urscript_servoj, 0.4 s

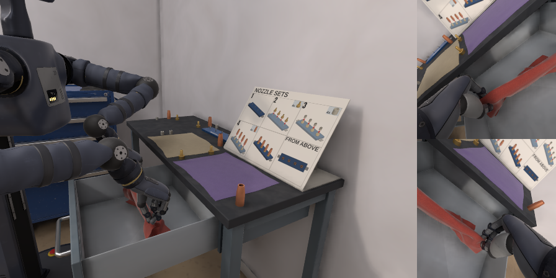R joints 28 70 -51 122 47 -53 31, 437 -271 752, -8 -3 -100, 92 38 -8, 0, tips 15 41 123, 24 53 125, 6 46 124, -10 43 56, -22 42 51. L joints 80 -2 -113 114 51 -100 143, 346 -48 752, -8 -3 -100, -92 -37 8, 0, tips 15 -37 125, 25 -48 125, 7 -51 126, -10 -43 56, -22 -41 51. Torso joints 614. Base. Camera 496 -831 1147, 15 94 -30, 99 -14 3
servoj([0.4853, 1.2235, -0.8933, 2.1336, 0.8197, -0.9298, 0.5470]) # right
rq_move(255) # right
set_thumb([0.015, 0.041, 0.123]) # right
set_index([0.024, 0.053, 0.125]) # right
set_middle([0.006, 0.046, 0.124]) # right
set_ring([-0.010, 0.043, 0.056]) # right
set_little([-0.022, 0.042, 0.051]) # right
servoj([1.3895, -0.0277, -1.9762, 1.9891, 0.8929, -1.7455, 2.5030]) # left
rq_move(255) # left
set_thumb([0.015, -0.037, 0.125]) # left
set_index([0.025, -0.048, 0.125]) # left
set_middle([0.007, -0.051, 0.126]) # left
set_ring([-0.010, -0.043, 0.056]) # left
set_little([-0.022, -0.041, 0.051]) # left
set_torso([0.614])
set_base([0.000, 0.000, 0.0000])

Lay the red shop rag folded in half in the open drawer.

servoj([0.4137, 1.2705, -0.9237, 2.1458, 0.7865, -0.8851, 0.5669]) # right
set_thumb([0.017, 0.053, 0.119]) # right
set_index([0.022, 0.047, 0.122]) # right
set_middle([0.005, 0.041, 0.122]) # right
set_ring([-0.011, 0.043, 0.056]) # right
servoj([1.2154, -0.0247, -1.9328, 1.9670, 0.7879, -1.8027, 2.4705]) # left
set_thumb([0.017, -0.059, 0.117]) # left
set_index([0.021, -0.039, 0.121]) # left
set_middle([0.005, -0.042, 0.121]) # left
set_little([-0.021, -0.041, 0.051]) # left
set_torso([0.613])
set_base([0.000, 0.000, 0.0001])
